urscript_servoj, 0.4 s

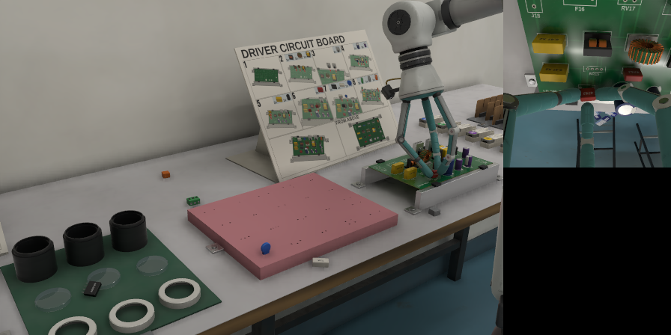R joints 76 104 -95 93 -81 90 -49, 208 -573 56, -34 18 -92, -78 -61 17, 13, tips 0 -14 199, 13 9 200, -7 4 198. Torso joints 350. Base. Camera 47 425 457, 46 -80 -38, -87 -50 0
servoj([1.3282, 1.8168, -1.6648, 1.6251, -1.4210, 1.5753, -0.8538])
rq_move(236)
set_thumb([0.000, -0.014, 0.199])
set_index([0.013, 0.009, 0.200])
set_middle([-0.007, 0.004, 0.198])
set_torso([0.350])
set_base([0.000, 0.000, 0.0000])

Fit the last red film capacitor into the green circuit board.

servoj([1.3260, 1.8127, -1.6670, 1.6234, -1.4203, 1.5708, -0.8522])
rq_move(237)
set_thumb([0.000, -0.015, 0.199])
set_index([0.014, 0.009, 0.199])
set_middle([-0.006, 0.004, 0.198])
set_base([0.000, 0.000, 0.0003])
